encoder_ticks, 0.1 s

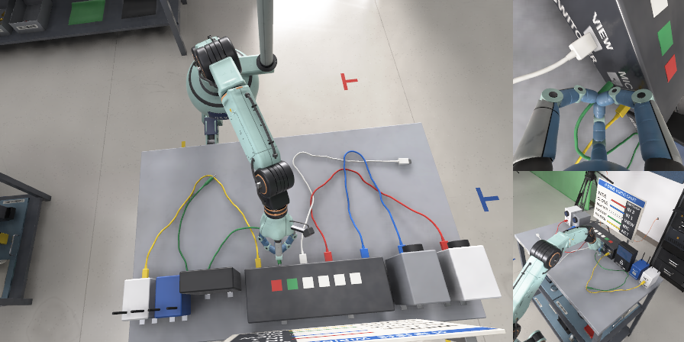R joints -19 27 65 -23 43 91, 717 175 41, 57 -2 -82, 39 -87 29, 1, tips 0 -9 134, 4 3 130, -8 6 134. Torso joints 20. Base. Camera 846 165 948, -39 -3 -92, 8 99 -7
1830,2354,2790,1786,2538,3085,1,0,-9,134,4,3,130,-8,6,134,20,0,0,2048

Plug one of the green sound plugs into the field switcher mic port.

1832,2361,2779,1789,2541,3081,0,0,0,127,-2,-1,125,3,-2,124,20,0,0,2048
